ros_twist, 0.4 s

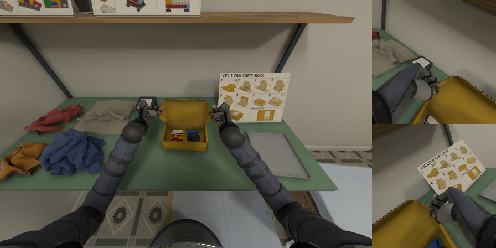R 594 -125 178, 71 55 -44, 62 -78 3, 0, tips 17 40 124, 22 54 125, 5 51 125, -13 48 121, -27 49 109. L 609 131 179, 65 -61 -44, -70 -72 -4, 0, tips 17 -39 124, 22 -53 125, 5 -50 125, -13 -46 121, -28 -49 109. Base. Head 0 46. Camera 129 0 575, 70 0 -72, 0 -100 0

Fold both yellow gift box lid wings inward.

right_twist: {linear: {x: -0.041, y: 0.059, z: -0.025}, angular: {x: 0.01, y: -0.02, z: -0.59}}
right_gripper: {position: 0.000}
right_thumb: {thumb_x: 0.000, thumb_y: 0.000, thumb_z: 0.000}
right_index: {index_x: 0.000, index_y: 0.000, index_z: 0.000}
right_middle: {middle_x: 0.000, middle_y: 0.000, middle_z: 0.000}
right_ring: {ring_x: 0.000, ring_y: 0.000, ring_z: 0.000}
right_little: {little_x: 0.000, little_y: 0.000, little_z: 0.000}
left_twist: {linear: {x: -0.049, y: -0.053, z: -0.025}, angular: {x: -0.04, y: -0.01, z: 0.58}}
left_gripper: {position: 0.000}
left_thumb: {thumb_x: 0.000, thumb_y: 0.000, thumb_z: 0.000}
left_index: {index_x: 0.000, index_y: 0.000, index_z: 0.000}
left_middle: {middle_x: 0.000, middle_y: 0.000, middle_z: 0.000}
left_ring: {ring_x: 0.000, ring_y: 0.000, ring_z: 0.000}
left_little: {little_x: 0.000, little_y: 0.000, little_z: 0.000}
cmd_vel: {linear: {x: 0.000, y: 0.000}, angular: {z: 0.000}}
head: {pan: 0.00, tilt: 0.00}
